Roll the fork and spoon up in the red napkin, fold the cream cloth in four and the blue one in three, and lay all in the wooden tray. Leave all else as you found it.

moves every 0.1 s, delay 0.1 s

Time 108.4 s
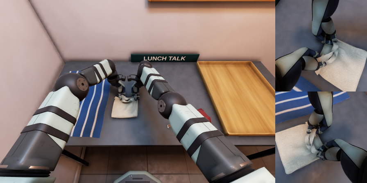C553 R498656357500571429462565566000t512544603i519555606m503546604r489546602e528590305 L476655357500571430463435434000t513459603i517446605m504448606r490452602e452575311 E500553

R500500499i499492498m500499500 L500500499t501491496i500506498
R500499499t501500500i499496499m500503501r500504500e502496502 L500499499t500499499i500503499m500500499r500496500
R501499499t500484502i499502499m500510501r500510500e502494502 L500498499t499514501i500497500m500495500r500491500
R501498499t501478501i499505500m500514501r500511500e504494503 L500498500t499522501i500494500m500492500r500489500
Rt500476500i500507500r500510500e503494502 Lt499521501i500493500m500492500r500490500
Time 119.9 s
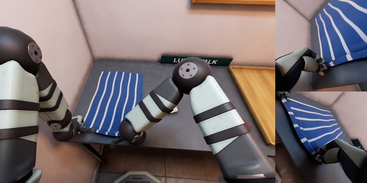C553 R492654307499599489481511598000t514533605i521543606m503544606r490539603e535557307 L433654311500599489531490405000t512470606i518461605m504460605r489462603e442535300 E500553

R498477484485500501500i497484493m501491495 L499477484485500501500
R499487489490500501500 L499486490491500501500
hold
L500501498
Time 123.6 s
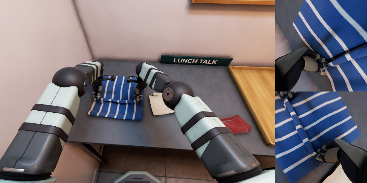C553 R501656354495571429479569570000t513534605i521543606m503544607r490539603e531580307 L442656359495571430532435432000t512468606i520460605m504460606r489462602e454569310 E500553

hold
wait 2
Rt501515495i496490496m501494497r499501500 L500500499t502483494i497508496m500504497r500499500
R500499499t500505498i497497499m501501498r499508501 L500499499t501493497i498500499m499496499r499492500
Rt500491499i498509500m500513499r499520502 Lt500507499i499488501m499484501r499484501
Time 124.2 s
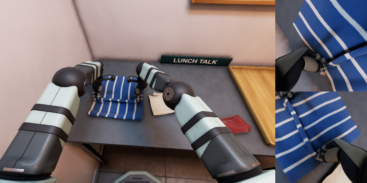C553 R501656354495571429479568570000t513535605i520544606m503544607r489539603e531580307 L442656359495571430532435431000t512468606i520459605m503459606r489462602e454569311 E500553

R500498499t500484499i498516499m501511497r500518500 L500498500t500514499i498482501m500482500r500480500
R501498499t500482499i499518499m500514499r501511499 Lt501516500i499481500r500485500
R501498500501500500500t500489500i499511499m500508500r501507498 L500498501t500510500i498489499m501492499r501491499
R501497504504500500500i500503500 L501497505504499500500t500504500
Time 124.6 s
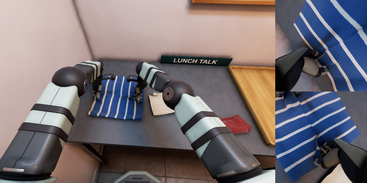C553 R501655354495571429479568570027t513520604i518560606m503558605r489557603e531579307 L442655359495571430532435432027t513481605i518441606m503441606r489442603e454569311 E500553

R501495509508500500500t500499500 L501495509508499499500m500499500
R502493512511500499500i500499500 L502492512511500499500
R502492511513500499500t500501500 L502490512513500499500
R502488507516501499500 L501487507516500499500t500499500
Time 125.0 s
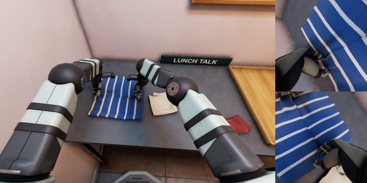C553 R501653359496579438480560578030t513518604i518561605m503561605r490561602e533576308 L443653364496579438532443425031t512483605i517439605m503439605r490439602e454565310 E500553

R502484501519500499500 L500484501519500498500
R501482496520500499500 L501482496520500498500
R499483492519500499500 L500483491519500498500
R498488481518500498500 L498488481518500499500
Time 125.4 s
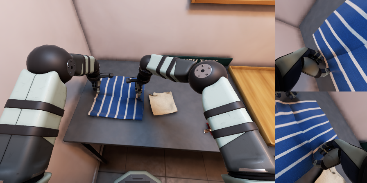C553 R501647360497592461481538591030t513518605i518560605m503561605r490561602e546563310 L443647365497592461531464412030t513482605i517439605m503439605r490439602e452550307 E500553

R498494468516500498500e524484497 L497494468516499499500
R498501455513500499500e520489497 L496499454513499499500
R498505448510500500500 L495503446510500499500
R497506448508500500500 L494506445508500499500
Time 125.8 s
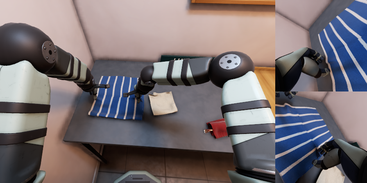C553 R501645347499598482481518597029t513518605i518560605m503561605r490561602e556555309 L441645352499598482531483406030t513482605i517439605m503439605r490439602e451535300 E500553

R497506454506499500500 L495507452506500499500
R498505471504499499500 L497505470504500500500
hold
L500501499500500500500
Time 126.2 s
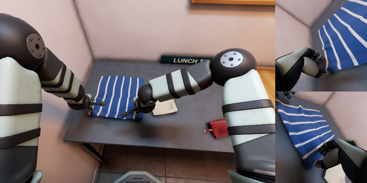C553 R500646333499600490481509598029t513518605i518560605m503561605r490561602e556553309 L440647336499600490531491405030t513482605i517439605m503440605r490439602e449531298 E500553

hold
R500503498t500498500i500502500m500501500r500501500 L500503499t500502500i501499501m500498500r500498500
R500512497499501500500t500495500i500505500m500505500r500505500 L502513500t500506500i501495501m500494500r500494500
R500523496t500492500i500508500m500508500r500508500 L504523501t500508500i500493500m500492500r500492500
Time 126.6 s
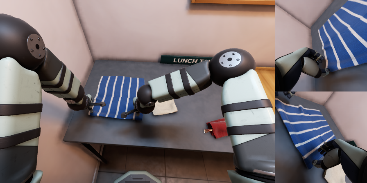C553 R500647332499599490481510598031t513517605i518561605m503562605r490562602e555553309 L440647336499599490531490405032t513483605i518438605m503438605r490438602e449531297 E500553

R500526497502501500500 L504526501502501500500
R500523497506500500500 L502523500505501500500
R500520497508500500500m500501500 L500520497508500499500i500499500
R500517497508500499500 L500517497508500499500
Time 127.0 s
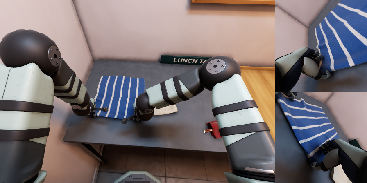C553 R500657331499600494482506598045t513511605i518568605m503569605r490569602e552559310 L441657337499600494530494405045t512489605i517432605m503431606r490431602e450539302 E500553

R500511498 L500511498
hold
hold
hold
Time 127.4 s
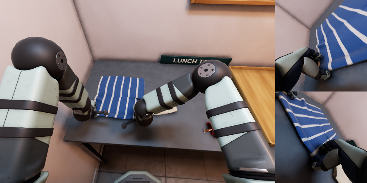C553 R500660332500600501482499598046t513510605i518568605m503569605r490569602e548563311 L441660338500600501530501404045t512490605i517432605m503432604r490431602e450544306 E500553

Rt500504500i500497500m500497501r500497500 Lt500496500i500503500m500502501r500503500
R500505499t500505500i500495500m500496501r500495500 L500506498t500495500i500505500m500504501r500505500
Rt500505500m500495500r500495500 Lr500505500
Rt500505500i500495500m500495500r500495500 L501506498t500495500i500505500m500504501r500505500
R501505498i500495500m500495500r500495500 Lt500495500i500505500m500504501r500505500
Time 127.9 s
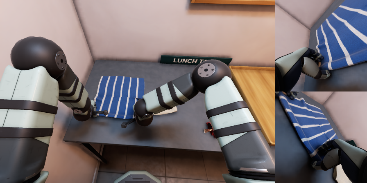C553 R499659332500600501482499598039t513513605i518566605m503565605r490565602e548563311 L441659338500600501530501404040t512488605i517435605m503435605r490435602e450544305 E500553

Rt500504500r500495500 Lt500495500m500504501r500505500
R501505499t500504500i500495500m500496501r500495500 L500506498t500495500i500505500m500504501r500505500
Rt500505500m500496501r500495500 Lt500495500m500504501r500505500
R501505499t500505500i500495500m500496500r500495500 Lt500495500i500505500m500504501r500505500
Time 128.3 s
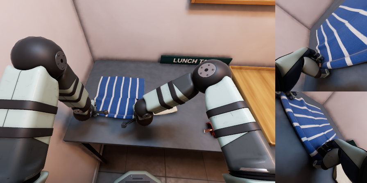C553 R499659333500600501482499598032t513517605i518562605m503561605r490558602e549563311 L441659338500600501530501404032t512484605i517439605m503440605r490442602e450544305 E500553

Rt500505500i500495500m500495500r500495500 L501506497t500494499i500505500m500504500r500505500
Rt500505500r500495500 Li500505500m500504500r500505500
Rt500506499i500495500m500496500r500495500 L501506498t500494500i500505500m500504501r500505500
R501505499t500506499m500496500r500495500 Li500505500m500504501r500505500
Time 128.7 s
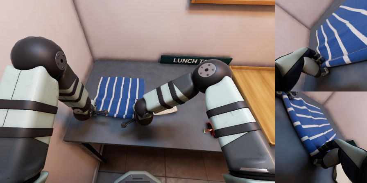C553 R499659333500600501482499598023t513521605i518557605m503556605r490552602e549562311 L441659339500600501530501404022t513479604i517444605m503445605r490448602e450544305 E500553

Ri500496500m500496500r500495500 Lt500496500i501505500m500504500r500505500
Rt500504500i500495500m500496500r500495500 Lt500494500i501505500m500504501r500505500
Rm500496500r500495500 L500506498t500493500i500505500m500504501r500505500
R501505498t500504500i500495500m500496500r500495500 Lt500494500i500505500m500504501r500505500
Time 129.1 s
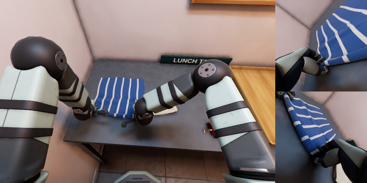C553 R499659333500600501482499598014t513526604i518553605m503552605r490546602e549562311 L441659339500600501530501404013t513475605i518449605m503450605r490454602e450544305 E500553

Rt500504500i500501500m500496500r500495500 Lt500493499i500505500m500504500r500506500
Rt500505500i500501500m500496500r500495500 Lt499492499i500505500m500504500r500506500
R501506499t500506500m500496500r500496500 L500507498t499492499i500505500m500504500
Rt499506499m500495500 Lt500497499i500500499m500504500
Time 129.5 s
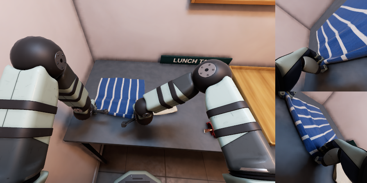C553 R499659333500600501482499598009t513529605i518552605m503548605r490540603e549562311 L441659339500600501530501404005t513472606i518454606m503454605r489460603e450544305 E500553

Rt499508499m500501500 Li500499499m500505500
Rt500507498i500498500m500499500r500505500 Lt500490498i500504499m500501500
R502504498t501515495i500493498m501497499 L501505497t501481495i499510498m500502499
R502496498495500500500t502521490i500488496m501494497e510497500 L500497496495499500500t502474490i499514495m500504497
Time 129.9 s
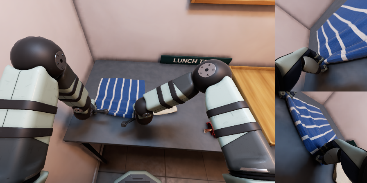C553 R499659333500600501482499598004t513533605i518552605m503547605r490541602e549562311 L441659339500600501530501404003t513472606i518455606m503457605r489462603e450544305 E500553

R502486497490500500500t503522489i499488495m500493497r500501500 L500487496490500501500t502472488i499515494m500506497
R501477498487500501500t502520490i499489496m500493497 L500478497487500501500i499516493
R501473497486500501500 L500473497486500501500m501506497
R500473497486500501500 L500474498486500501500
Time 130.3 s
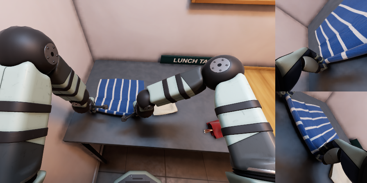C553 R500653332499599487482513597000t513536604i517550605m503547605r490544603e553558310 L441653337499599487530487405001t513469605i517455606m503457605r489461603e450537301 E500553

R500477499486500501500 L500477499486500501500
R500486500490500501500 L500486500490500501500
hold
L500500499
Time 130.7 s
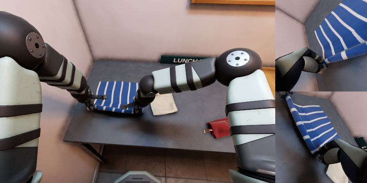C553 R500644331498596471482528594000t513536604i517550605m503547605r490544603e558552308 L441645336498596471530473409001t512469605i516455606m503457605r489461603e450529296 E500553

hold
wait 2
B503500500
B511499500
B523498500
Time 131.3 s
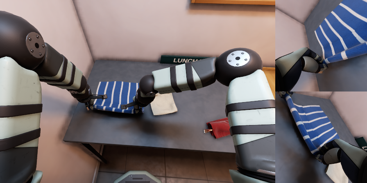C553 R500644331498596471482528594000t513536604i517550605m503547605r490544603e558552308 L441645336498596471530473409001t512469605i516455606m503457605r489461603e450529297 E500553

B535497500
B542497500
B545497500
B543497499
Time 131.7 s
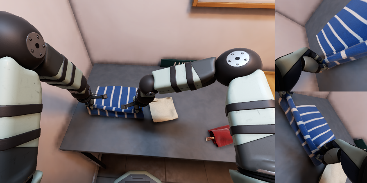C553 R500645331498596471482528594000t513536604i517550605m503547605r490544602e558552308 L441645337498596471530473409001t512469605i516455606m503457605r489461603e450529297 E500553

B537497499
B527498500
B515499500
hold
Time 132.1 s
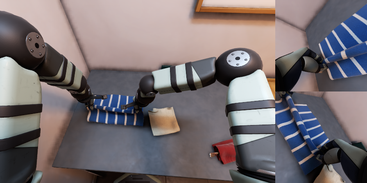C553 R500645330498595470482529594000t513536604i517550605m503547605r490544602e558552307 L441645336498596470530472409001t512469605i516455606m503457605r489461603e450529295 E500553

hold
hold
hold
hold
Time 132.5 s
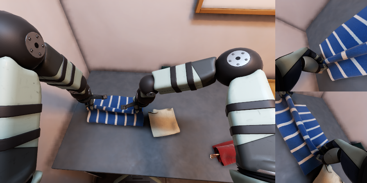C553 R500644331498596471482528594000t513536604i517550605m503547605r490544602e558552309 L441645336498596471530473409001t512469605i516455606m503457605r489461603e450529297 E500553

hold
hold
hold
R501501516494500501500t502517492i500491496m500494497 L500502512494500501500t503476490i501514494m501505498
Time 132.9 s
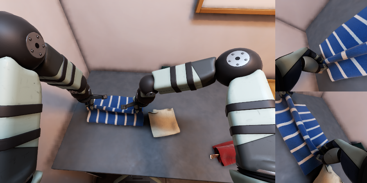C553 R500645331498596471482528594000t513536604i517550605m503547605r490544602e558552308 L441645336498596471530473409001t512469605i516455606m503457605r489461603e450529296 E500553

R502504533487500501500t502515493i500492497 L500504526487500501500t502478491i501513495
R503508541483499501500t502514494i500493498m501495498 L501508532483500502500t501479492i499512495m500504498
R502512537482499501500t501513495m501495498 L501512530482500502500t500480492i495510496
R502515530483500501500t501512495i499494498 L501515525483500502500t501481493
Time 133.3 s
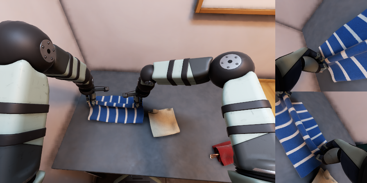C553 R500646341497590456481542589000t513536604i518550605m503547605r490544602e556556309 L441646345497590457531460414001t514469606i521456606m504456605r489461603e451536301 E500553

R502518524484500501500 L501517521484500501500t501481493
R502519519486500501500 L502518518486500501500
R502518516488501502500 L501517515488500501500t501482494i499511496
R500512512491500501500t501511495m500496498 L502515511490500501500
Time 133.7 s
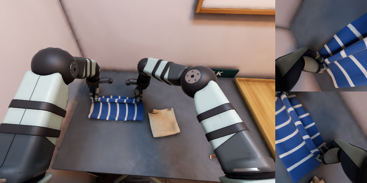C553 R501653351496577436480562576000t513536604i517550605m503547605r490544602e540569310 L442652353495577437532441426001t513469605i518455606m503456605r489461603e453554308 E500553

R499504506495499501500 L501508506
R499499501t501511496 L501502501498500500500
hold
hold
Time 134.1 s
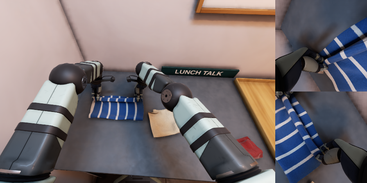C553 R501656354495570429479569570000t513535604i517550605m503547605r490544602e530581307 L442656357495571429533434432001t513469606i518455606m503456605r489461603e454566310 E500553

Lm501504499
Rt501510496i500495499 Lt501483494i499510496m501503499r500500499
R501499499t500502498i500500499m500502499r500506500 Lt501492497i500503499m500497500r499494500
Rt500490500i500507500m500510500r500513500 L500499500t500505499i500488501m500488500r499484500
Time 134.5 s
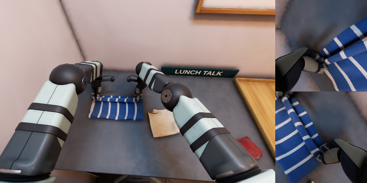C553 R501656355495570429479568570000t513535604i517550605m503547605r490544602e530581307 L442656357495571429533434432001t513469606i518455606m503456605r489461603e454566310 E500553

R501498499t499483501i500510501m500513501r500516500 L500498500t500512499i500487499m500484500r499481500
Rt499482501i500510501m500511501 L500498500t500515499i500485498m500486500r500485500
R500498500t500489500i500505500 Lt500510500i500492499m500493500r501491499
R500498501502500500500t500496500 L501498501502500500500t500504500
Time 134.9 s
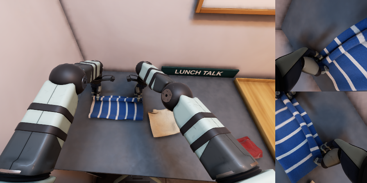C553 R501655355495571429479568570024t513522604i517559605m503559606r490559602e530581307 L442655357495571429533434432024t513478605i518443606m503441605r488443603e454566310 E500553

R501497505505500499500r500501500 L501496506505500500500
R502495509508500499500e507486503 L501494510508500499500
R502493512511500499500e513478505 L501492512511500499500
R502491511514501499500e519474506 L501491511514500499500
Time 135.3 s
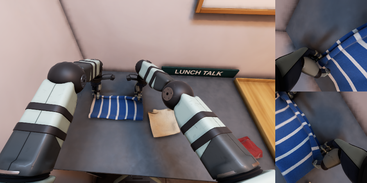C553 R501654357496575434479564574030t513517604i517561605m503561606r490561602e531578307 L442654360495575434533439428031t513482605i518439606m503439605r489439602e454564310 E500553

R502488506516501499500 L501487506517500499500
R501484500518500499500 L501484500519500499500
R500482496520500499500 L501482496519500498500
R499484490519500499500 L500484491519500498500
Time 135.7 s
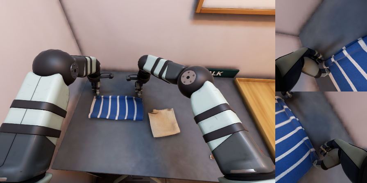C553 R502649361497588452481547586030t513518604i517561605m503561606r490561602e542565310 L442649363496588453532456416031t513482605i518439606m503439605r489439602e452551307 E500553

R499489479518500499500 L498489481518500498500
R498495465516500499500 L496495468516500499500
R498501452513500499500 L496500455513500499500
R498505445510499499500 L496504448510500499500
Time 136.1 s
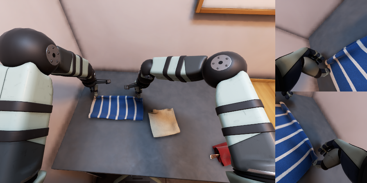C553 R501644354498597476481523596030t513518604i517561605m503561606r490561602e554554309 L442644357498597476531478407031t513482605i518439606m503439605r489439602e450537301 E500553

R498507447508499499500 L495506450508500499500
R499507456506500499500 L495506459506499499500
R499505475 L497504477
L499502491
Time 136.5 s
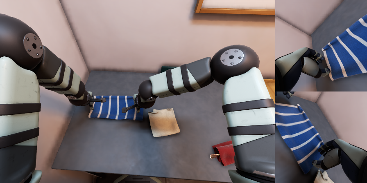C553 R500646335499599489481510598030t513518604i517561605m503561606r490561602e554550308 L440646338499599489531490405031t513482605i518439606m503439605r489439602e448530297 E500553

hold
L501501500
hold
hold
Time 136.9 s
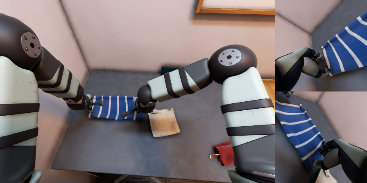C553 R500646333499599490481510598030t513518604i517561605m503561606r490561602e553550307 L440646336500599489531490405031t513482605i518439606m503439605r489439602e448530297 E500553

R500500498
hold
hold
R499512496503499500500t500499500i500501500m500501499r500501500 L503512496503499500500
R499524494505498500500t500496500i500504500m500504499r500505500e495519506 L506524493505498500500t500503500i500497500m500497500r500497500
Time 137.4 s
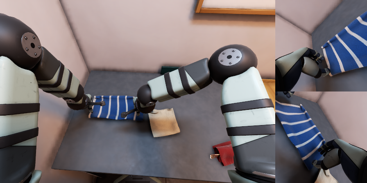C553 R500646332499599489481510598030t513518604i517561605m503561606r490561602e553550307 L440646336500599489531490405031t513482605i518439606m503439605r489439602e448530297 E500553

R500527495506498500500t500493500i500508500m500508500r500508500 L506527494506499500500t500507500i500493500m500493500r500493500
R500523498506499500500t500492500i500508500m500508500r500508500 L503523497506499500500t500508500i500492500m500492500r500492500
R500521498506499500500t500495500 L501520498506499500500
R499518497505500500500 L500518497505500500500
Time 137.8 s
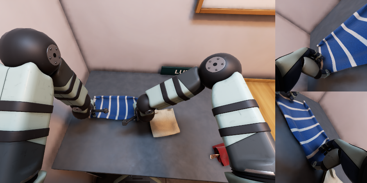C553 R500656331500600497479503598043t512512604i517568605m503568605r489568603e550558309 L441656335500600497533497406042t513488605i518433606m503433605r489433602e451540302 E500553

R500511498503500500500 L500512498
hold
Rt500499500 L500506499499500500500i500499500
Rm501500501 Lt500501500m500499501
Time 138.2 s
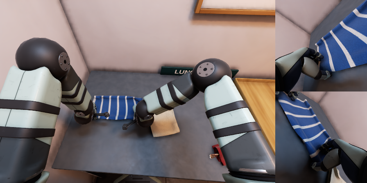C553 R499660332499600503479497598047t512510604i517570605m503570604r489570602e548561311 L441660336499600503533503406047t513491605i518431606m503431604r489430602e452545306 E500553

Rt500503500i501498500m501499501r500498500 Lt500497500i500501500m500500501r501502500
Rt500505500i500495500m500496501r500495500 L500505498t500494500i500505500m500504501r501505500
R501504499m500495500 L500504498t500495500
Rt500505500i500495500r500495500 Lt500495500i500505500m500504501r500505500
R501504499t500505500i500495500m500496500r500494500 L501504498t500496500i500505500m500504501r500505500
